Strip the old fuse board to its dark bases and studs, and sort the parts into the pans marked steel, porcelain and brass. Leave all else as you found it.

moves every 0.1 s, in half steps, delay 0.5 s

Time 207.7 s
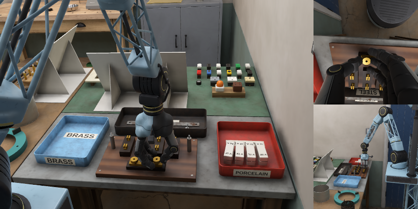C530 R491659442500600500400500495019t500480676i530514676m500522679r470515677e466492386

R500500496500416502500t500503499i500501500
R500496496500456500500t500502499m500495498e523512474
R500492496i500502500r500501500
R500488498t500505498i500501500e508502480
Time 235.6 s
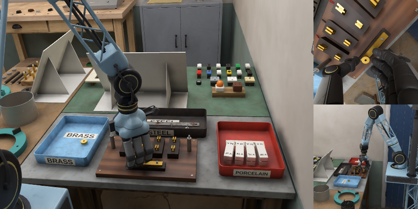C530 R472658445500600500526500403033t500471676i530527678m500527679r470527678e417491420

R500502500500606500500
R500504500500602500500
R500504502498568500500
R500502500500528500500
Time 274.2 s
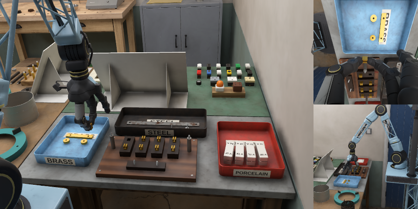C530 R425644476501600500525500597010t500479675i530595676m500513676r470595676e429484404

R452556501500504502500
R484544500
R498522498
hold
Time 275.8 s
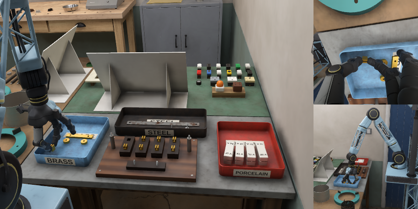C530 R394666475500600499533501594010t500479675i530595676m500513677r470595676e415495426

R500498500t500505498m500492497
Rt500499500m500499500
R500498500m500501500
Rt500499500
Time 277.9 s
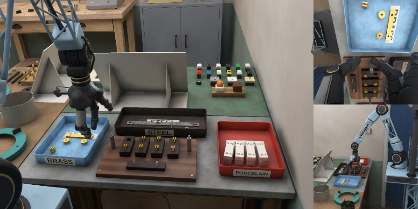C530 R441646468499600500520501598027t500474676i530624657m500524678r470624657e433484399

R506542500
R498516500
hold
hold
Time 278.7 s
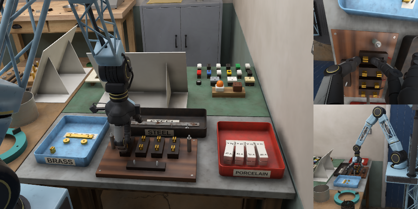C530 R463660464500600500514500599027t500474676i530625657m500524678r470625657e449491406

Rt500509500
Rt500501500m500495500
R500504496t500499500m500495500
R500504494m500495500
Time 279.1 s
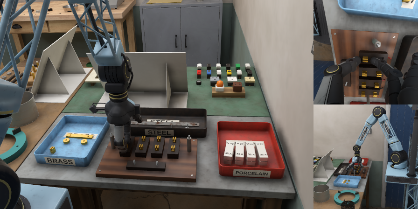C530 R463660464500600500514500599026t500474676i530625657m500524678r470625657e449491406

R500502494t500502500m500499500
R498498496t500507498i500497503m500494498r500498501
R498494498t500512496i500493506m500487494r500494505
R500490500t500514495m500483492r500493506
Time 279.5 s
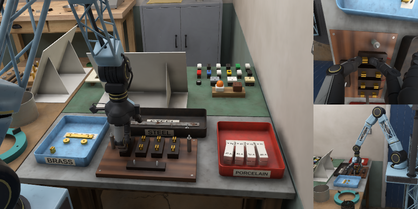C530 R463660465500600500514500599017t500477676i530625657m500518678r470625657e449492407

R500484500i500492506r500492506
R500478500i500492506m500483493r500492506
R500468498i500492506r500492506
R496458500i500492505r500492505
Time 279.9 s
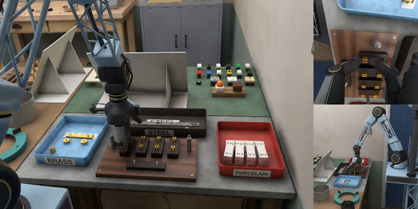C530 R463660464500600500514500599012t500480675i530623659m500515677r470622659e448491406

R474442505500502500500i500492505r500492505
R442436511500504500500i500492505r500492505
R402454516500506500500i500492505r500492505
R372482521500508500500i500492504r500492505
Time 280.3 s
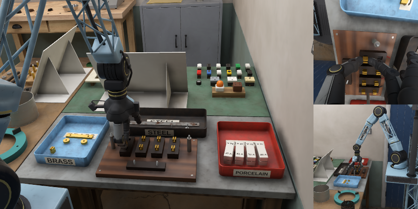C530 R463656464500600500514500599010t500481675i530614665m500515677r470614665e447490404

R358500525498510502500
R354500525498510502500
R356500525500510502500i500496502r500499500
R356502523500508500500
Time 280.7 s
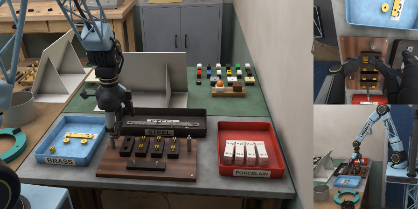C530 R452644466500600500517499599010t500481675i530604672m500515677r470604672e437483396

R362518523500508502500e461512541
R376536520500508502500r500498501e467520555
R420552516e479526562
R460554509e489526556
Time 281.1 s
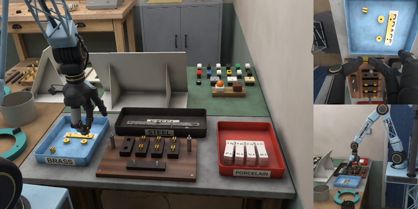C530 R423644471500600500524500597010t500481675i530598675m500515677r470598675e425483401

R490538502
R500516498
hold
hold
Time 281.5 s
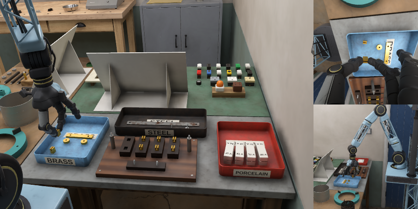C530 R400649474501600499529501596010t500481675i530595677m500515677r470597675e418485408

hold
hold
R500524500500502500500
R500548502
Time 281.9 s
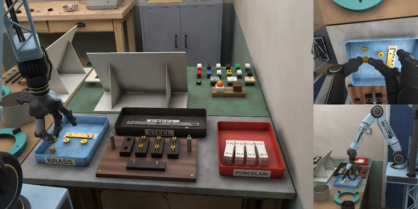C530 R397655475500600499529501596010t500481675i530595677m500515677r470596676e417488416

R500558500
R500546500
R502530498
R500518500
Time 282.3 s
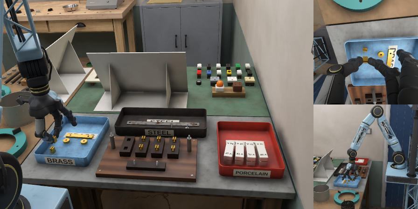C530 R398656475500600500529500596010t500481675i530595677m500515677r470596676e417489417

hold
hold
R502500500
hold
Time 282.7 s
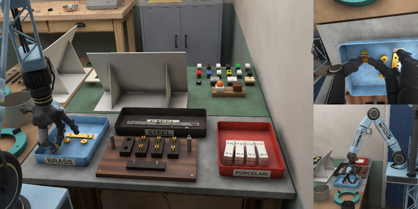C530 R398666475500600499530501596010t500481675i530595677m500515677r470596676e416493424

hold
R500498500t500505498m500491497
Rt500501500m500499500
Rt500499500m500501500
Rt500499500
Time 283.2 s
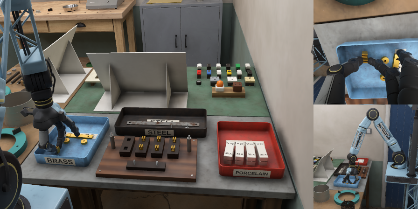C530 R398667475500600499529500596010t500481675i530595677m500515677r470596676e415495426

Rm500500499
R500494500t500499499m500500499
R502470500t500495500i500502499m500505500r500502499
R508440500t500493500i500516491m500507500r500515492
R532412499500498500500t500494501i500519489m500507501r500517490
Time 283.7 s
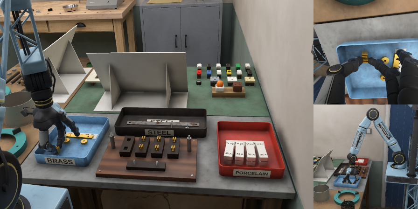C530 R398667475500600500529500596013t500480676i530595677m500516678r470596676e416494426

R562404499500496500500t500498501i500519488m500504501r500516490
R598426498500496500500i500516489r500512491
R624458498500494500500i500512491r500513490
R638486499498492500500i500508493r500510492
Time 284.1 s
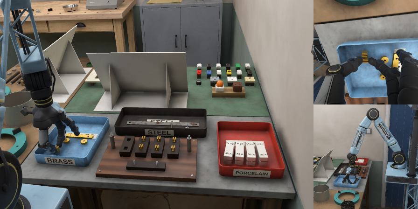C530 R398663475500600500529500596018t500477675i530595676m500519677r470597676e416491421

R640496499498492500500e568506487
R640500497498494500500i500503497r500502498e568510491
R640500499500494500500i500503497r500502498
R640500499500492498500i500503497r500503497
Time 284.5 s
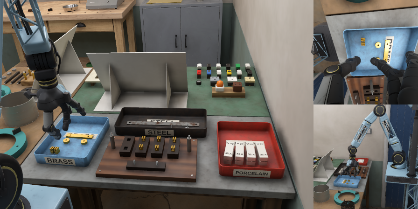C530 R412647474500600501527499596027t500474676i530619662m500524678r470616664e424484405

R638502499500492498500i500503497
R636512497500494498500i500503497
R628526497500494498500i500503497r500504496
R592548498
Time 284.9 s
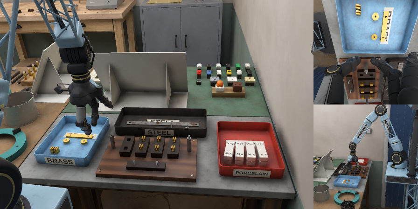C530 R437646474500600500522500597027t500474676i530620661m500524678r470622659e434485403

R552564499500496498500i500503497
R518556502i500504497
R504536500
R498514500
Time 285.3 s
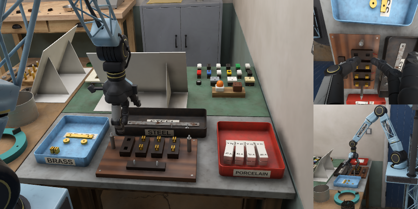C530 R468647474499600500517500599027t500474676i530619662m500524678r470622660e450491403

Ri500505496
R500500500i500505496
R500500500i500504496
hold
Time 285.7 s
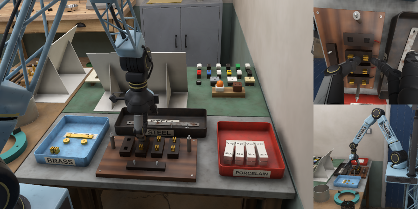C530 R479658474500600499514501599027t500474676i530617664m500524678r470622659e457497409

R500502502t500505500m500496500r500503498
R502506506t500506500m500493500
R502508508t500506500m500490500
Rt500506500m500495500
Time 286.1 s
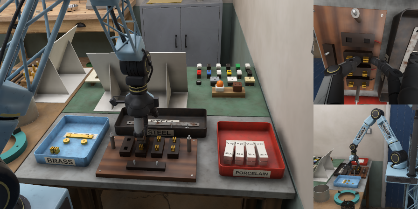C530 R478659474500600500514500599027t500474676i530622659m500524678r470622659e457497409

Rt500501500m500495500
R498508498502502500500t500505498i500504497m500497498r500499501
R498506496t500509497i500501499m500491496r500494505
R498502496t500513495i500496503m500485493r500493506
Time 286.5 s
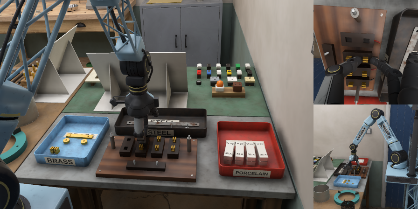C530 R479660475500600499514501599020t500477676i530620661m500520678r470624658e458497410

R500496498i500492506m500483492r500492506
R500492500t500512496i500492506m500482493r500492506
R500486500i500492506m500482492r500492506
R500482500i500492505r500492505
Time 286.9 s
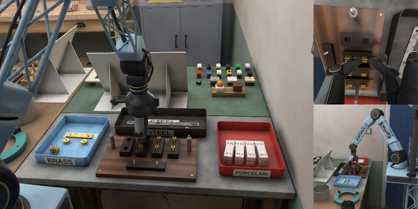C530 R479660475500600499515501599013t500478676i530622660m500515678r470624657e457497410

R500474500i500492505r500492505e500490480
R500464500i500492505r500492505e495486474
R486450500i500492505r500492505e479476470
R458438499i500492505r500492505e457466469
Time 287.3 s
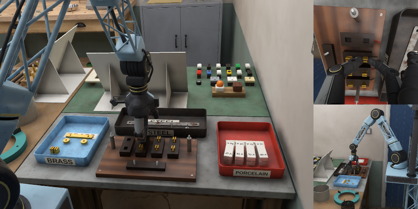C530 R478659475500600500515500599010t500481675i530614665m500514677r470615665e457496409

R422444500500502500500i500494503r500492504e441464473
R388468500500504500500
R368490501498506502500
R360498501498506502500i500498501r500497501
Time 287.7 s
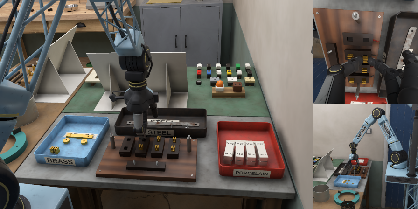C530 R479654475500600500515500599010t500481676i530606671m500514677r470607670e456494406

R360500499500506502500
R360500501500506500500
R360500501500506500500
R360500501500506502500
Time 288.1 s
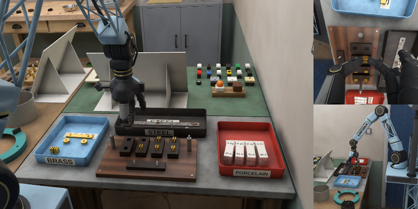C530 R461644474501600500517500599010t500481676i530598675m500514677r470597675e442487401

R366510499
R376528498500504502500
R406548500
R446556501500502502500e491526554
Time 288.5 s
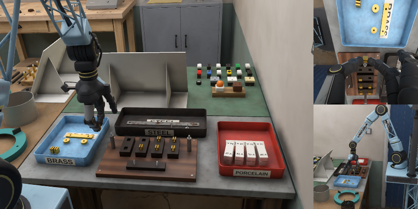C530 R433644474501600500522500598010t500481676i530596676m500514677r470595676e429484403

R482546500500502502500e505522542
R498524500
hold
hold
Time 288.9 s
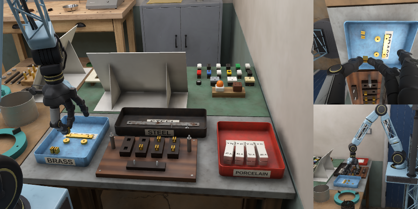C530 R406648474501600500525500597010t500481676i530596676m500514677r470594676e419485409

hold
hold
hold
R502524498
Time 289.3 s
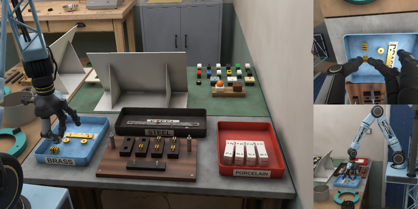C530 R402655474500600500526500597010t500481676i530596676m500514677r470594676e420488415

R502548498500498500500
R500556496
R498546498
R500530498
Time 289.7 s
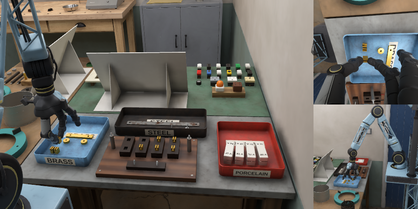C530 R402655474500600500526500597010t500481676i530596676m500514677r470594676e420488415

R500520498
hold
hold
hold
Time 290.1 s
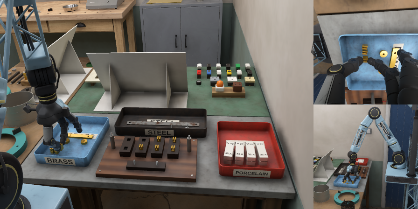C530 R402665474500600500525500597010t500481676i530596676m500514677r470594676e420493423

Rt500508497m500487495
R500500500t500503499m500496499
Rt500499500m500501500
hold
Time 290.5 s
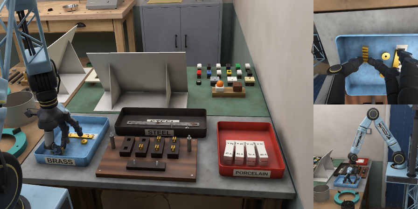C530 R402667473500600500525500597010t500481676i530596676m500514677r470594676e419494425

Rt500499500
R502496500t500499500m500501500
R502472500t500497500m500503500
R508442498t500494500i500509495m500507500r500510495
R528414495500498500500i500517490m500507500r500517491
R554406491t500497500i500517490r500517491
R588426486500496500500i500516489r500516490
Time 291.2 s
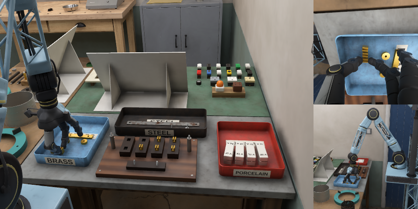C530 R402667474500600500525500597014t500479676i530596676m500516677r470594676e419494424

R614454482498496500500i500514490r500515489
R630482479498496500500
R634494481498496500500i500507494r500508494
R632500479500496500500e558504479
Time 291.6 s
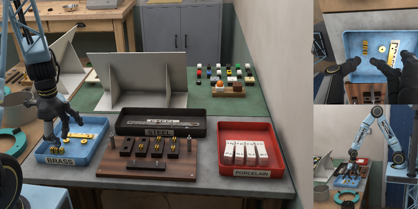C530 R406654473500600500524500597025t500474676i530607670m500522677r470606671e421489415

R632502479500494500500
R634500477i500501499
R632502479500496498500r500501499
R626514479500496498500
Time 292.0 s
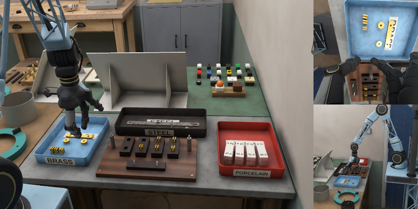C530 R432646469500600500521500598027t500474676i530623659m500524678r470623659e430483400

R618532482498494498500
R582550486r500502498
R544562493
R514552496
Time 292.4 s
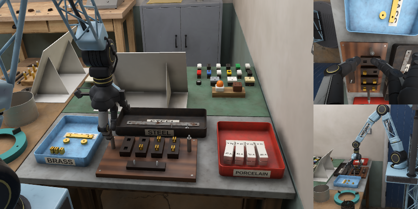C530 R459646465499600500517500598027t500474676i530624657m500524678r470623658e442485396

R502532500
R498514500502500498500
Rr500503497
hold
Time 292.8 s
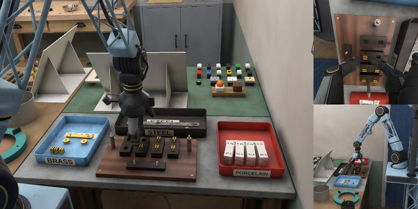C530 R476655462499600499515501599027t500474676i530624657m500524678r470623659e454491400

hold
R500502504t500502500m500499501r500502498
R500504508t500505500m500496501
Rt500509500m500492500
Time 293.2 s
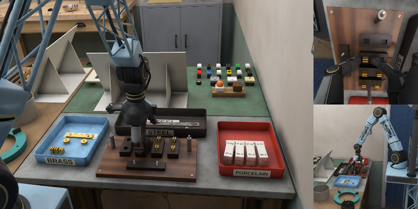C530 R477660462500600500515500599027t500474676i530624657m500524678r470623659e456493403

Rt500505500m500496500
R500502496t500499500m500495500
R500502494m500496500
R500500494
R500496496t500504499m500498499
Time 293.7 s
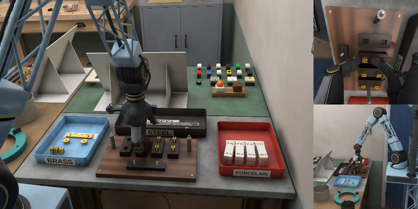C530 R477660463500600500515500599022t500476676i530624657m500521678r470622660e456493404

R500492500t500510497i500495504m500492496r500500499
R500488500t500514495i500493506m500485493r500496503
R500484500t500513495i500493506m500484493r500493506
R500480500i500492506m500484493r500493505
